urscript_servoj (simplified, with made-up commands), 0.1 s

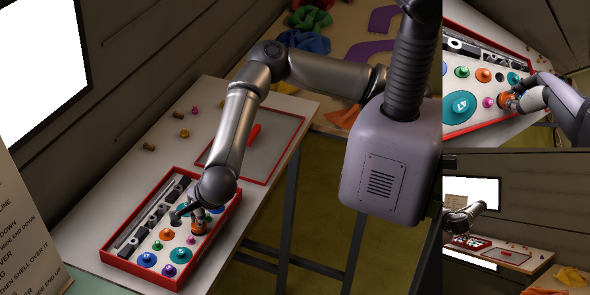R joints 105 -12 69 94 84 97 -32, 390 135 52, 0 0 -100, 71 -70 0, 8, tips 13 27 104, 20 47 106, 5 49 105, -8 35 49. Torso joints 810. Base. Camera -40 882 914, 35 -71 -61, -89 -45 0
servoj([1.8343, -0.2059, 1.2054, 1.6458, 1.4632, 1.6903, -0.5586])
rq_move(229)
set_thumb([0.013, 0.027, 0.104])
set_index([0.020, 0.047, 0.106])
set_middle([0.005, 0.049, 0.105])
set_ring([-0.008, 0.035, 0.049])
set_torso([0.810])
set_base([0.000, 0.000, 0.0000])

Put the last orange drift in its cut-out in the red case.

servoj([1.8296, -0.2197, 1.1905, 1.6430, 1.4530, 1.6928, -0.5452])
rq_move(255)
set_thumb([0.014, 0.034, 0.102])
set_index([0.019, 0.043, 0.104])
set_middle([0.005, 0.046, 0.104])
set_base([0.000, 0.000, 0.0001])
